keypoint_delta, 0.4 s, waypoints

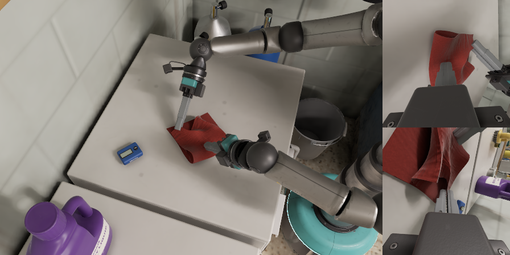R -41 809 526, -29 56 -78, -21 -83 -52, 2. L 45 810 458, -47 71 53, -47 -71 53, 0. Camera 1684, -1 84 54, 100 1 0

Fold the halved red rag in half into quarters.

R497500503498497499500505504 L500502499501501499501501499
